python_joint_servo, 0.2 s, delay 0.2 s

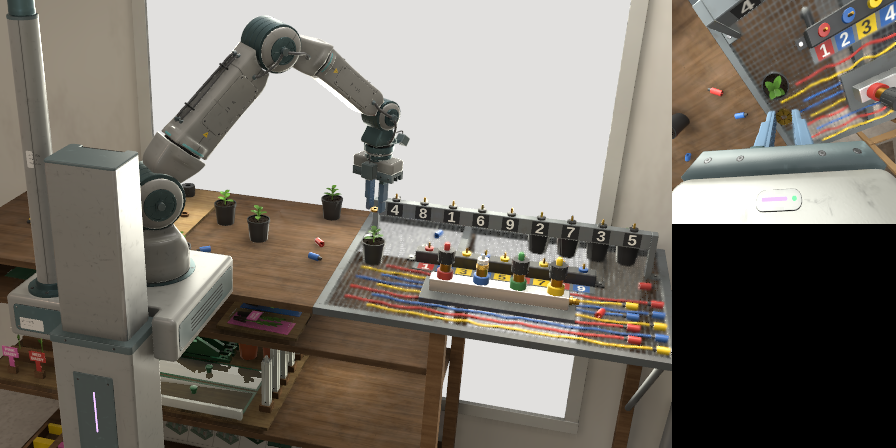R joints 45 38 7 91 -6 52 -14, 482 -366 161, -1 0 -100, -39 -92 0, 22. Torso joints 598. Base. Camera -1423 -758 962, 89 23 -40, 26 -97 3
arm.servo_j([0.793, 0.668, 0.116, 1.582, -0.100, 0.908, -0.241])
arm.gripper.move(0.022)
torso.move(0.598)
base.move(0.000, 0.000, 0.000)

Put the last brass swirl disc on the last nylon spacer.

arm.servo_j([0.958, 0.790, 0.137, 1.353, -0.129, 1.018, -0.555])
arm.gripper.move(0.016)
